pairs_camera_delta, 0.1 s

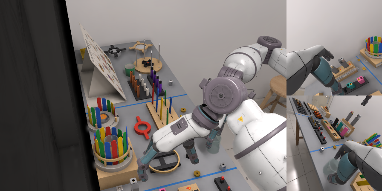R 287 174 1272, 1 80 61, -60 49 -63, 42, tips 21 15 153, 22 101 154, 9 54 93. L 68 182 823, 1 79 61, 96 -17 21, 119, tips 22 14 152, 30 -130 154, 6 -130 154. Base. Camera 975, -1 -79 -61

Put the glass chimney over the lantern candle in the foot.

R: position x=+0 y=+2 z=+1 grip=-1 thumb thumb_x=+0 thumb_y=+1 thumb_z=+0 index index_x=+0 index_y=-1 index_z=+0 middle middle_x=+0 middle_y=+0 middle_z=+0 | L: position x=+0 y=+0 z=+0 | base forward=+0 left=+0 turn_left=+0.0
